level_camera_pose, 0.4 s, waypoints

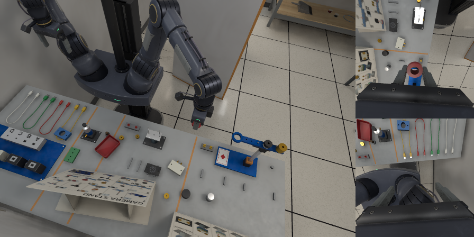R -523 648 777, 0 100 0, -96 0 29, 110. L 128 687 415, 0 100 0, 28 0 96, 40. Base. Camera 1002, 6 85 53, 100 -7 0
R369662444500600500404500529110 L532672354500600500528500596040 B500500500

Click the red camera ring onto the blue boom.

L531672354500600500528500596036 B493541499
